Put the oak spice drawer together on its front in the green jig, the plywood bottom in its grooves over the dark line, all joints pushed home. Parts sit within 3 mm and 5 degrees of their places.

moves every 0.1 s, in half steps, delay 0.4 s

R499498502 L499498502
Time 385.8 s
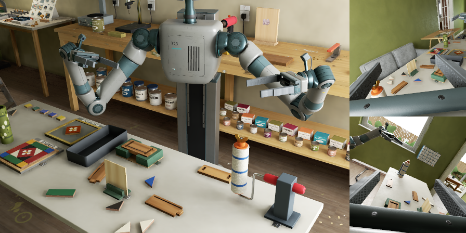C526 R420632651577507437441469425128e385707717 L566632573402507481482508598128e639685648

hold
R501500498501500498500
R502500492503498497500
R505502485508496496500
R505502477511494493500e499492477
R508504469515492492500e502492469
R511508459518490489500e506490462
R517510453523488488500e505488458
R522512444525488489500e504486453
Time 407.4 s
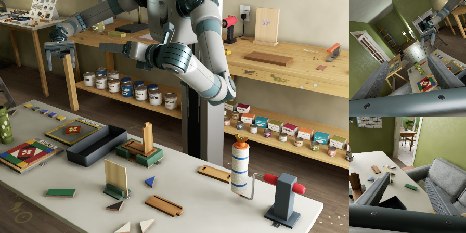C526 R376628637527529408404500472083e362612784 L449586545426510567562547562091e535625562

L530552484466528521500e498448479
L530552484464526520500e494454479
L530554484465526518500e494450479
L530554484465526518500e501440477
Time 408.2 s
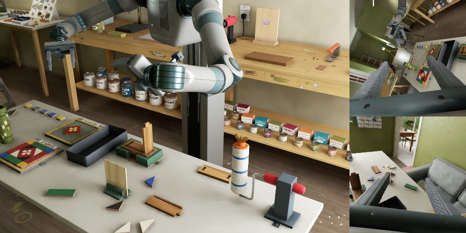C526 R376628637527529408404500472083e362612784 L458604538446525581560579515091e538608554

L533566483465526518500e490464491
L533566483465528518500e483476493
L530568484465528518500
L528568484464528520500
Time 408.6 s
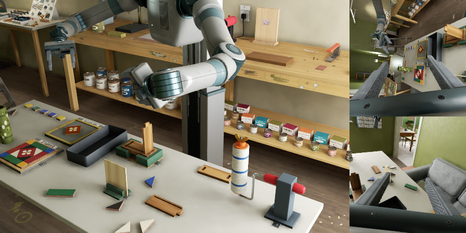C526 R376628637527529408404500472083e362612784 L463614534456536582550586489091e539596550

L530570484464528520500
L531572483465528518500
L531572483465526518500
L530574484465526518500
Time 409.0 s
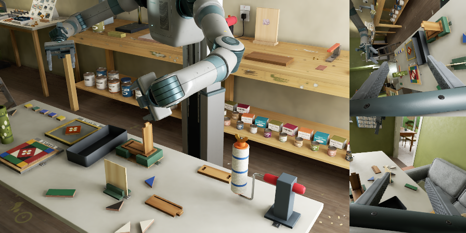C526 R376628637527529408404500472083e362612784 L469626531465548580536586464091e538592549

L530574484464526520500
L530576484464528520500
L531576483464528520500
L531578483465528518500e527506507
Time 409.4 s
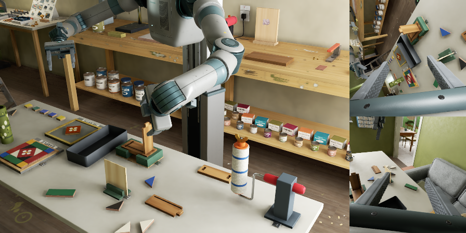C526 R376628637527529408404500472083e362612784 L474639527471560574519580442091e539593549

L531580483465526518500
L531582483465526518500
L530582484466526521500
L530584484466528521500
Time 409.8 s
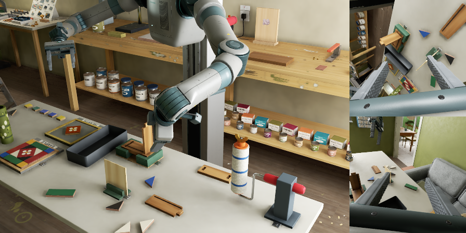C526 R376628637527529408404500472083e362612784 L479653524475572565499567426091e544595551

L531584483466528521500
L528586484464528520500
L529586482465526518500
L530584484465526518500
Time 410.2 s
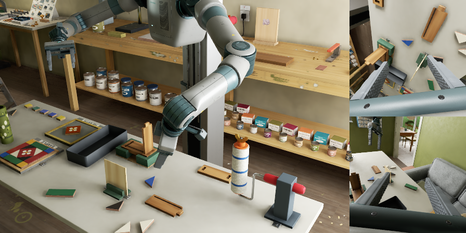C526 R376628637527529408404500472083e362612784 L484667520475581553479549415091e550597552

L530584484467526519500
L528580486467524519500
L523566488472520516500
L517548493479516512500
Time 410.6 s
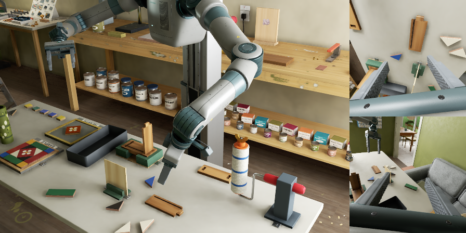C526 R376628637527529408404500472083e362612784 L489683517473588540460528413091e557599555

L509528497487510506500e503504503
hold
hold
hold
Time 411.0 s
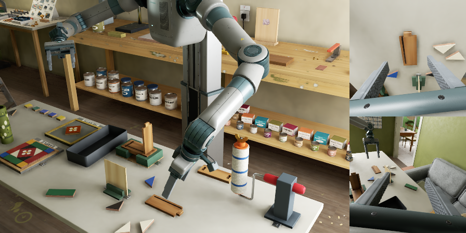C526 R376628637527529408404500472083e362612784 L494697514469591528445506417091e563602558

hold
hold
hold
L501494504
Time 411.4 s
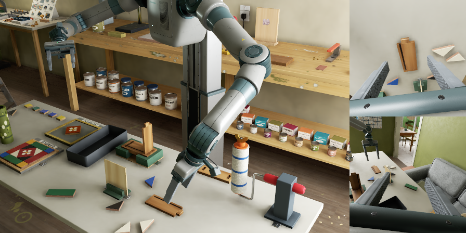C526 R376628637527529408404500472083e362612784 L495701513467591524441500419091e564602558

L500494506
hold
L501496504
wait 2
L499516504500498500484
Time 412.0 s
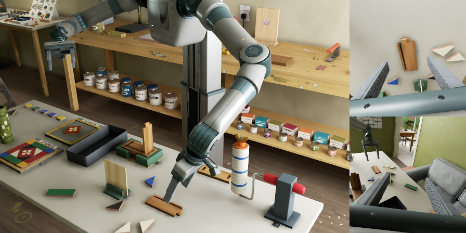C526 R376628637527529408404500472083e362612784 L495701513467591524441500419091e564601558

L497538503
L496558507
L494566504
L496566505
L499560504
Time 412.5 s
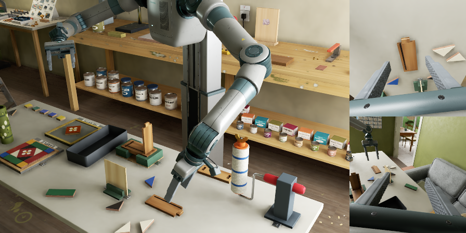C526 R376628637527529408404500472083e362612784 L495702514467591524442500419075e564602558

L499548504
L499536504
L501522504
hold
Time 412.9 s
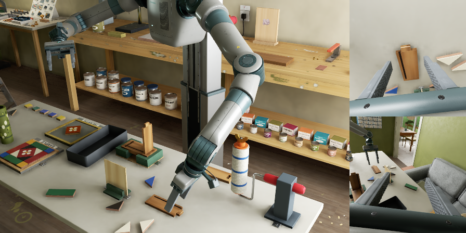C526 R376628637527529408404500472083e362612784 L494713514467591524442501419075e559609559

L501500503
hold
hold
L499496502499500502460
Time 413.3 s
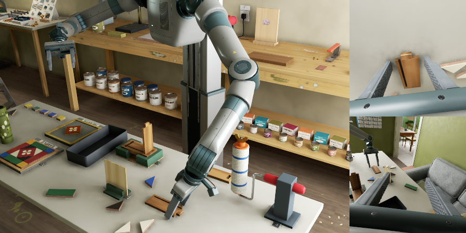C526 R376628637527529408404500472083e362612784 L494720514467591524442501419075e556615560

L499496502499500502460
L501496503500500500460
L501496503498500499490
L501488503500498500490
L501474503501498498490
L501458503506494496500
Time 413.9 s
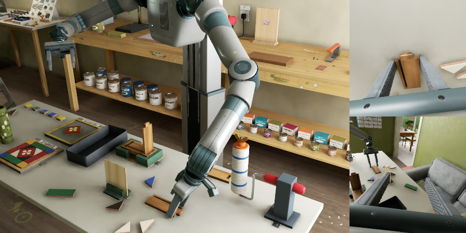C526 R376628637527529408404500472083e362612784 L494720514466591524442500419053e556615561

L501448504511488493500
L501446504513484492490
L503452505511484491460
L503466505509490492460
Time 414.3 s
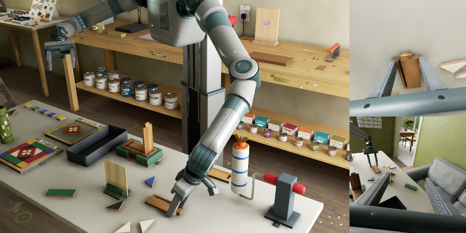C526 R376628637527529408404500472083e362612784 L494719514467591524442500418053e557614560

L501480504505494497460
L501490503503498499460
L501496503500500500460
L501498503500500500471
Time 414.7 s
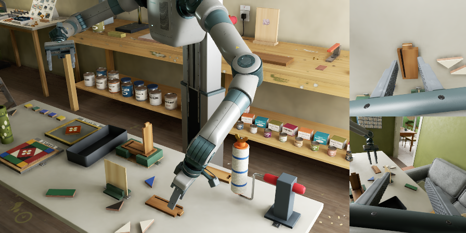C526 R376628637527529408404500472083e362612784 L494710514469591527449508414044e558609559

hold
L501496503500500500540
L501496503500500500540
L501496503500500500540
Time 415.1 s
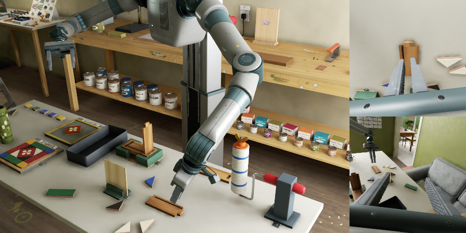C526 R376628637527529408404500472083e362612784 L494708515470591528452511413000e558608558

L499496502500500500540
L499496502500500500535
hold
L501500504497500501500
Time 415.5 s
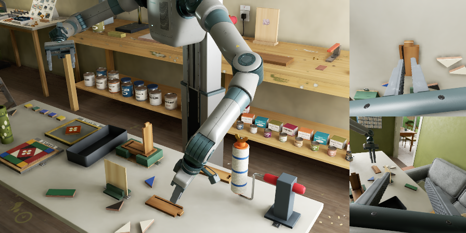C526 R376628637527529408404500472083e362612784 L494708515470591528452511413031e558608558

L498508506496504505500
L496516505494508511500
L494524506491512514500
L492528506491514514500
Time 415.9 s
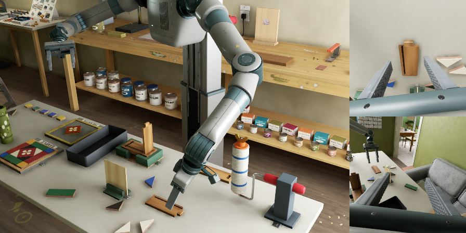C526 R376628637527529408404500472083e362612784 L494708514470591528452511413075e558608558

L494534506492512512500
L494538504
L499536504
L499530504499500502500
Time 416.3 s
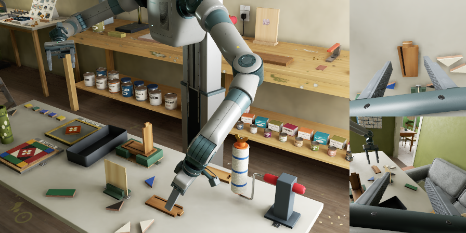C526 R376628637527529408404500472083e362612784 L494711515467590527448506415075e559610559

hold
L501506503
hold
hold
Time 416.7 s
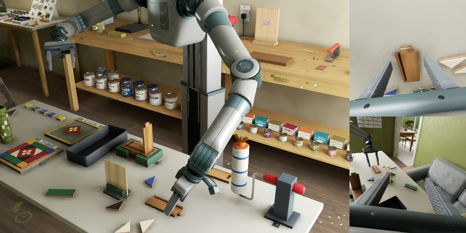C526 R376628637527529408404500472083e362612784 L493717515463589526443501418075e557615561

hold
L499498502500500500460
L499498502500500500460
L499496502500500500460
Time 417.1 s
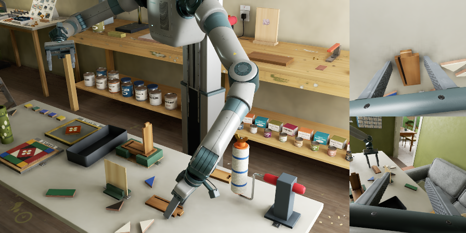C526 R376628637527529408404500472083e362612784 L493720515463589526443500418075e556617561

L501496504500500500490
L501492504500500500490
L501478503500500500490
L499460502500498500500
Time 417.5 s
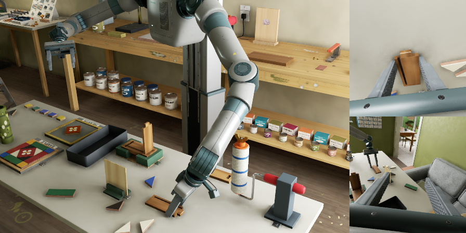C526 R376628637527529408404500472083e362612784 L493720515463589526443501418052e555617561

L501444503506492496500
L503438503511488493500
L503444505513486494500
L503456505511488493500
L501474504
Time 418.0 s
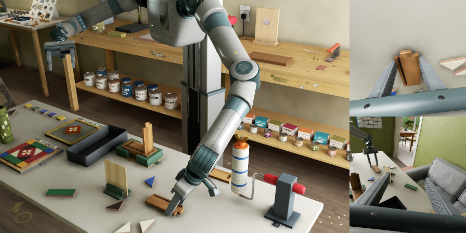C526 R376628637527529408404500472083e362612784 L493717515463589526444501417052e557615561

hold
hold
hold
L501480504505494497500
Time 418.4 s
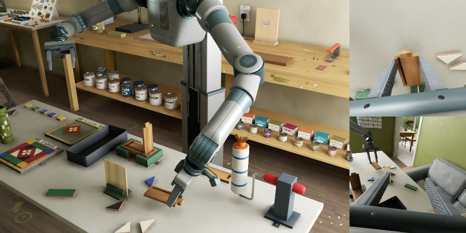C526 R376628637527529408404500472083e362612784 L493708516464589529450508414052e560609560

L501460504511488493500
L503432505516478488500
L502416507522472484500e499460485
L502404507527468481500
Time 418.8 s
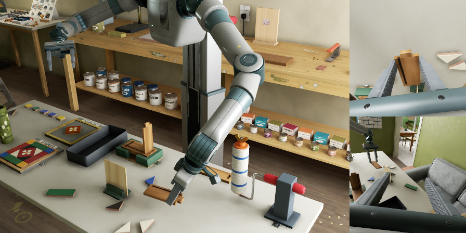C526 R376628637527529408404500472083e362612784 L493707516465589529451510413052e560609559

L502398507529468482500
L501398509529468482500
L501400509527468481500
L500406515528466479500
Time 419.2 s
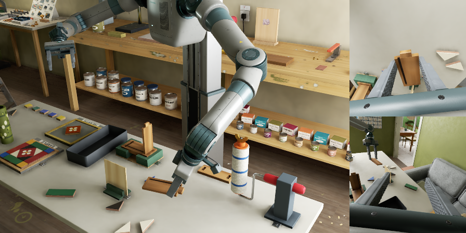C526 R376628637527529408404500472083e362612784 L493696516467588534465522409052e561604558

L496412520529466480500
L491422527529466480500
L488430532529468482500
L483440541527468481500
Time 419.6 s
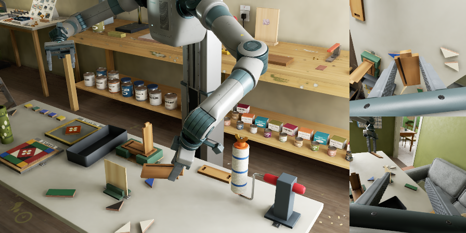C526 R376628637527529408404500472083e362612784 L493679517470586542486540409052e561597556

L480448548527466481500
L478460556528466479500
L474468561529466482500
L470478568529466482500
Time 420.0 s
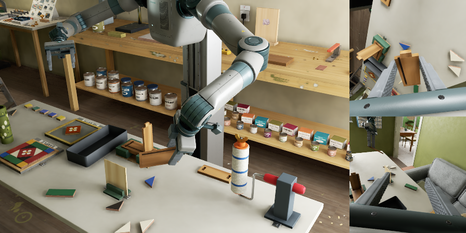C526 R376628637527529408404500472083e362612784 L492666521470581550510555417052e561594555

L466484573529466482500
L465490577529466480500
L464492579529466480500e513490504
L464492579527466481500e512490502
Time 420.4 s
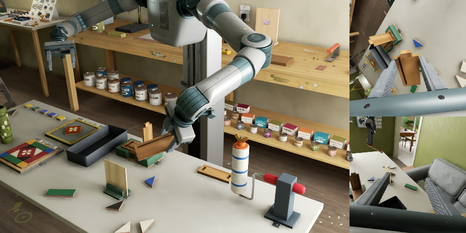C526 R376628637527529408404500472083e362612784 L487660530469576557533565431052e563591555

L464490579527466481500
L462492578527466481500
L463492576529466482500
L463492576529466482500
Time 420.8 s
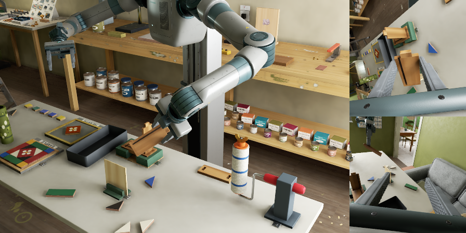C526 R376628637527529408404500472083e362612784 L481658543465570562553570452052e566590556

L463492576529468482500
L463492576527468481500
L463492576527466481500
L463490576527466481500
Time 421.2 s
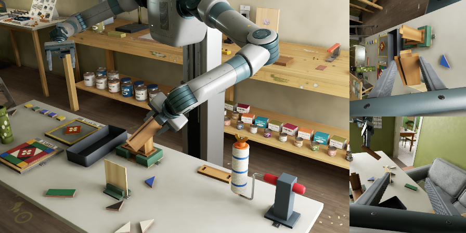C526 R376628637527529408404500472083e362612784 L475658556460564566569568476052e569589557

L463492576529466482500
L463492576529466482500
L464494574529466482500
L464494574528466479500
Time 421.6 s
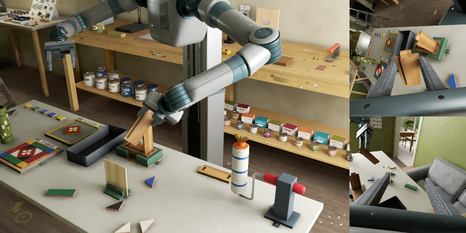C526 R376628637527529408404500472083e362612784 L468657569453558567579562502052e571588558

L462492574527466481500
L462492574527466481500
L464494574527466481500
L464494574529466482500
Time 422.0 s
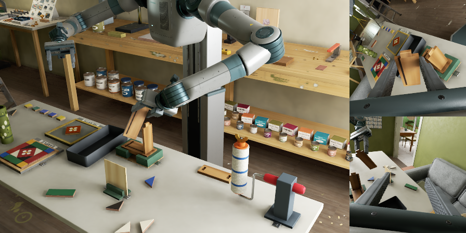C526 R376628637527529408404500472083e362612784 L461656581446552566582550528052e573587559

L462496574529466482500
L462504572527466481500
L462516572528468479500
L465542569527468481500
